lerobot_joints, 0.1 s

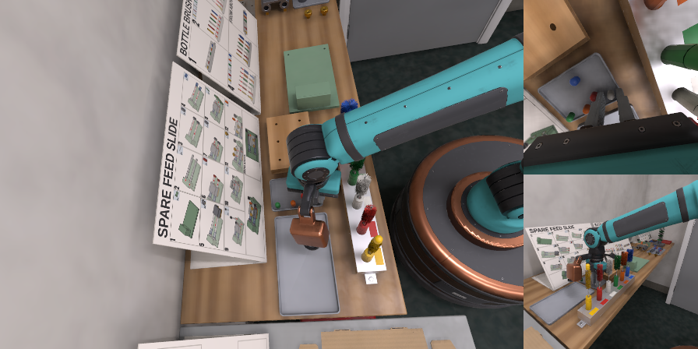R joints 12 1 113 0 66 -72, 626 -117 24, 0 0 -100, -87 50 0, 21. Camera 709 144 731, 3 -46 -89, -94 29 -18
{"j1.pos": 11.6, "j2.pos": 1.0, "j3.pos": 113.2, "j4.pos": -0.2, "j5.pos": 65.7, "j6.pos": -71.6, "grip.pos": 19}

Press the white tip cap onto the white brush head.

{"j1.pos": 11.6, "j2.pos": 1.0, "j3.pos": 113.4, "j4.pos": -0.1, "j5.pos": 65.4, "j6.pos": -71.6, "grip.pos": 19}
